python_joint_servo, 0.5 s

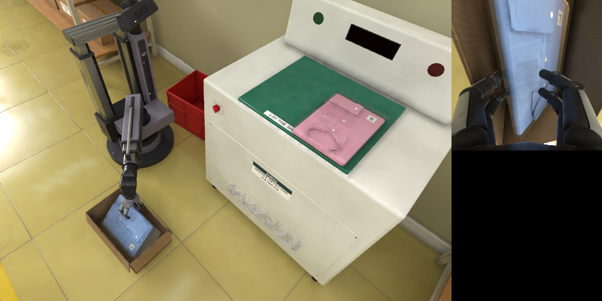R joints 36 43 54 -9 -83 53, 520 -384 148, 0 -20 -98, 4 -98 20, 58, tips 18 -45 149, 18 29 149, -18 29 149, -18 -42 149. Torso joints 59. Camera 1370 -555 1611, -43 46 -78, 70 71 4
arm.servo_j([0.620, 0.043, 0.054, -0.163, -1.453, 0.918])
arm.gripper.move(0.058)
arm.move_thumb(0.018, -0.045, 0.149)
arm.move_index(0.018, 0.029, 0.149)
arm.move_middle(-0.018, 0.029, 0.149)
arm.move_ring(-0.018, -0.042, 0.149)
torso.move(0.059)

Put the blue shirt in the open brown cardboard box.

arm.servo_j([0.637, 0.047, 0.058, -0.155, -1.456, 0.900])
arm.gripper.move(0.111)
arm.move_thumb(0.018, -0.064, 0.147)
arm.move_index(0.018, 0.063, 0.147)
arm.move_middle(-0.018, 0.064, 0.146)
arm.move_ring(-0.018, -0.074, 0.143)
